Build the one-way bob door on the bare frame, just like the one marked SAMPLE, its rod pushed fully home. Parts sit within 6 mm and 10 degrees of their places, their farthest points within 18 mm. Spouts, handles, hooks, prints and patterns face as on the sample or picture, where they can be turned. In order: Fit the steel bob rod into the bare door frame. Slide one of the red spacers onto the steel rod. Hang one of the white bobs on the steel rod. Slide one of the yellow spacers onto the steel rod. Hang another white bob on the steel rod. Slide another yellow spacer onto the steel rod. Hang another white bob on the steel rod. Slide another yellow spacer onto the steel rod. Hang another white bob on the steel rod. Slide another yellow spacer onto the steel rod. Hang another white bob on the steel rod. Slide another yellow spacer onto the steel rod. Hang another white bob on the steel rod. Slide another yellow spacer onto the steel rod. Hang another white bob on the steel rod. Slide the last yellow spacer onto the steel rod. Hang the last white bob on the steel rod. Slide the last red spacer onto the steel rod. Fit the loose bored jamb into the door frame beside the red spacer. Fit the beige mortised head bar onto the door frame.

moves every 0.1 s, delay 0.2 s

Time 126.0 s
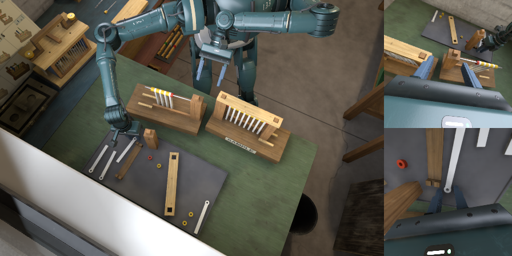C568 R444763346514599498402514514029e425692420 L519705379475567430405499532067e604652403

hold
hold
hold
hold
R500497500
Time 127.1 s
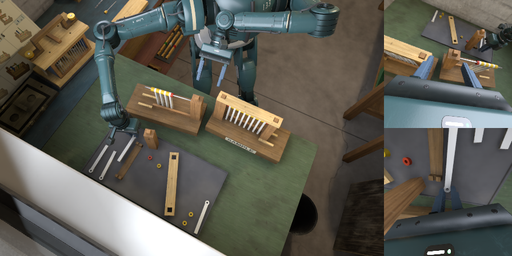C568 R444757348519598500403519518015e424690422 L519705379475567430405499532067e604652403

R503485514506510485500
R503485514506510485500
R503485514506510484500
R502486514506510484500
R502486513506510485500
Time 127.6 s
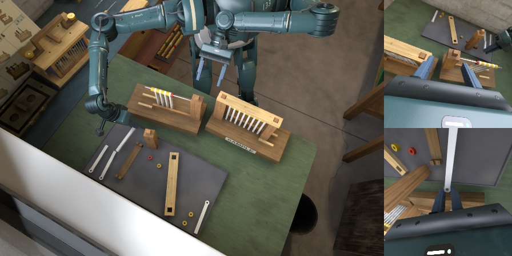C568 R446748355544590503416540538015e422686428 L519705379475567430405499532067e604652403

R502485513505510485500
R502485513505510484500e497497513
R502485513506510484500e498498512
R502484513506509485500e499494512
R502485513506509485500
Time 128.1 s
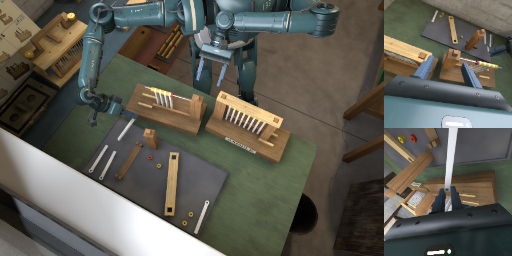C568 R447740362569573501440556557015e421682434 L519705379475567430405499532067e604652403

R502484513506510485500
R501484513506510484500
R501484512505510484500
R500484511505510485500
R500484512506510485500
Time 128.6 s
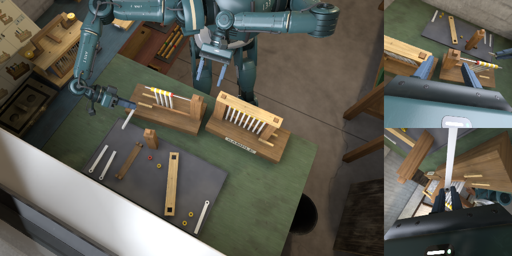C568 R448732369586550493470562573015e421679442 L519705379475567430405499532067e604652403

R500484512506510484500
R500484512506510484500
R500484512505510485500
R500485511505510485500
R502489510506509485500
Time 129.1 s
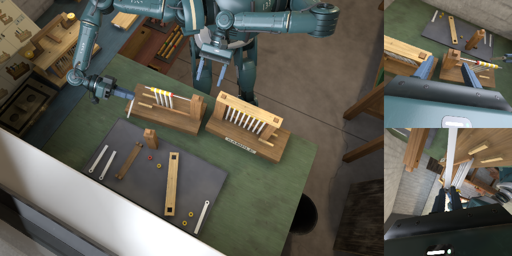C568 R448723375594525479503557582015e421674450 L519705379475567430405499532067e604652403

R505493509506509485500
R508497506505509486500
R508500505504508488500
R506502503503505492500
R504502502502503496500
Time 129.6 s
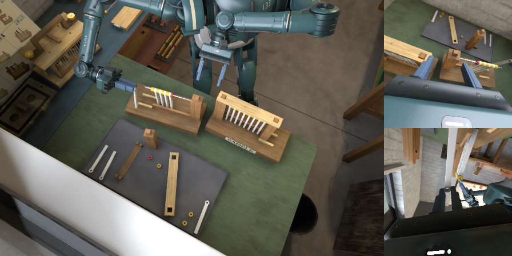C568 R450718380593502463533543584015e422671457 L519705379475567430405499532067e604652403

R502501501501501498500
hold
hold
hold
hold
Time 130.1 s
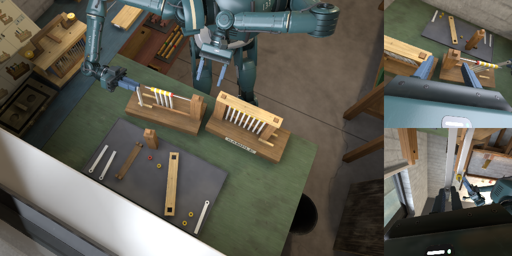C568 R451718382591496458541537583015e423671458 L519705379475567430405499532067e604652403

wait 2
R503501505503500499500
R506503510505499498500
R508505512507499498500
R508507511507498498500
R507507506
R507506501
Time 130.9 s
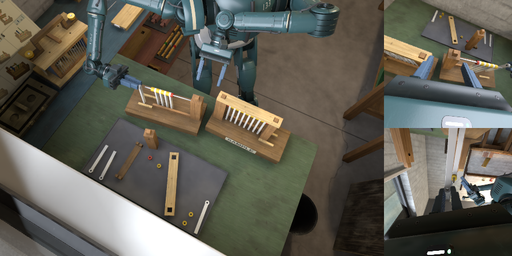C568 R454719385591497458541531586015e423670460 L519705379475567430405499532067e604652403

R509503497e499504501
R511501496
R516500495
R521500493
R519499494
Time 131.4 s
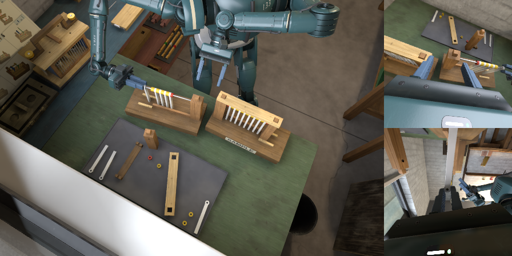C568 R458722386591497459540528587015e423670460 L519704379475567430405499532067e604652403

R514499496
R507500498
hold
hold
R500500500501500500513
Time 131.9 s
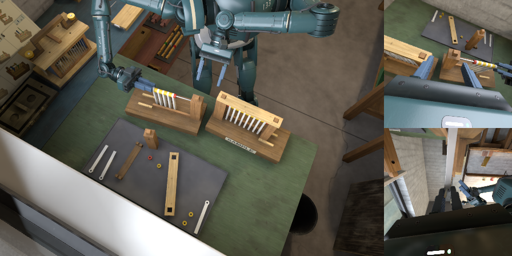C568 R467722383591497459540528587015e423670459 L519705379475567430405499532067e604652403

hold
R500500500500500500500
hold
hold
hold
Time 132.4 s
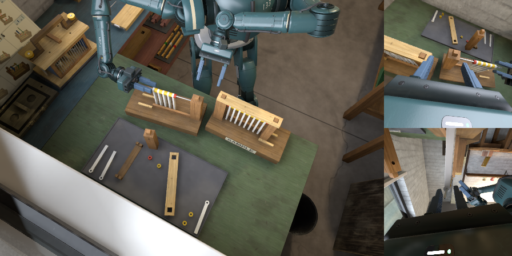C568 R467722383591498459540527588028e423670459 L519705379475567430405499532067e604652403

hold
Re500509510
Re500517517
Re500522517
Re501521517
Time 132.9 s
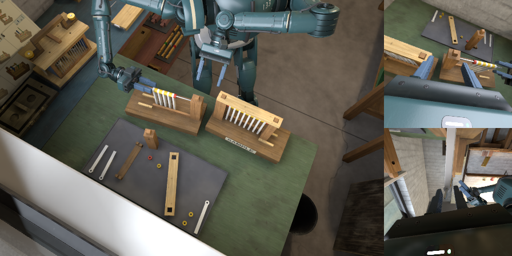C568 R467722383591497459540527588028e423672461 L519705379475567430405499532067e604652403

Re502523517
Re503525517
Re503524515
Re505525513
R500500501e505525511
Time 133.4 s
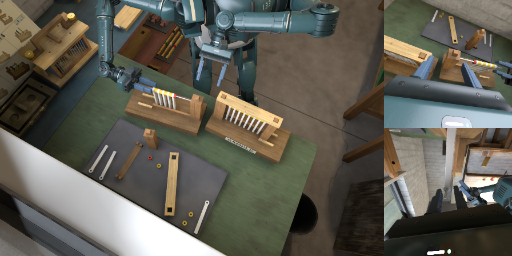C568 R467722383591498459540527588028e424684470 L519705379475567430405499532067e604652403

Re506527510
Re508530511
R500500500e509531509
R500501500500500499500e510531507
Re511532505
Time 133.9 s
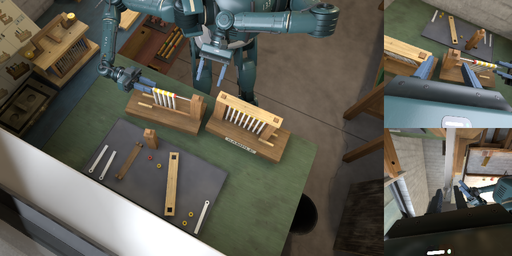C568 R467721383591498459540528588028e427699476 L519705379475567430405499532067e604652403

R500500500e512532504
Re513532502
Re514532500
Re515532497
Re513526496
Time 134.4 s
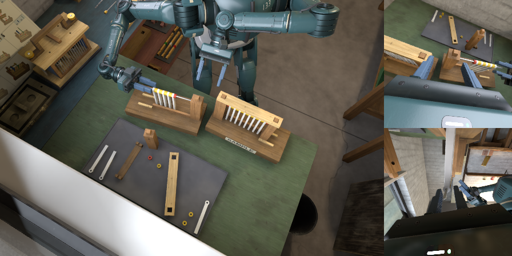C568 R466722383591497459540527587028e433716479 L519705379475567430405499532067e604652403

hold
hold
hold
R497499502
R493497504e497492503
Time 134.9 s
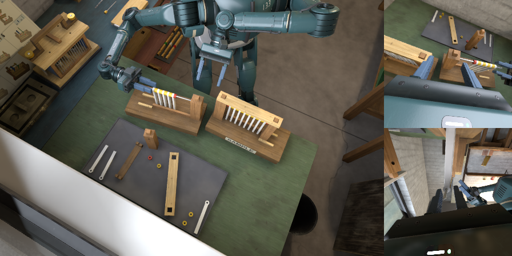C568 R466721383591497459540527588028e438726478 L519705379475567430405499532067e604652403

R489491508499500502500e493483506
R486482510498499503500e490476507
R485472510497499506500e489473505
R486466509495498510500e491478502
R488465505493497514500e491484495
